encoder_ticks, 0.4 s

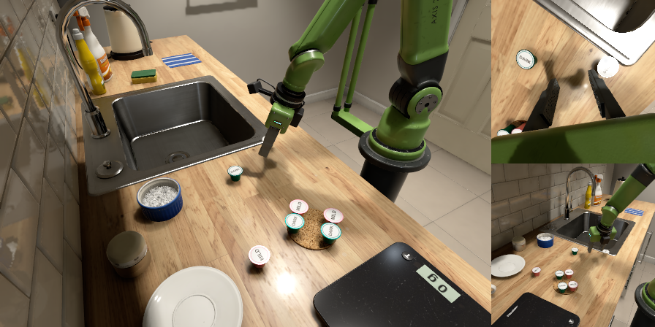R joints 18 12 135 -29 20 -139, 306 -130 49, 23 -20 -95, -67 -74 0, 52. Camera 591 347 457, -33 -69 -64, -89 45 -2
2253,2188,3587,1716,2276,467,52

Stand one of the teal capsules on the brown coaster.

2247,2162,3576,1726,2305,433,52
